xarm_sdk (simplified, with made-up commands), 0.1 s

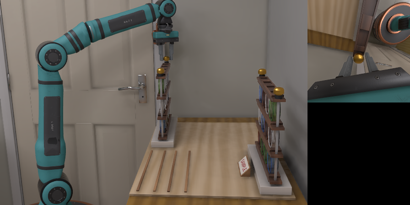R 487 363 325, 0 0 -100, -78 -62 0, 37. Camera 1047 -1423 560, -32 92 -23, 95 33 -3
arm.set_servo_cartesian([486.5, 362.6, 325.0, -179.9, -0.1, -51.7])
arm.set_gripper_position(288)

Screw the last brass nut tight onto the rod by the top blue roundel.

arm.set_servo_cartesian([486.2, 362.5, 324.6, -180.0, -0.1, -17.2])
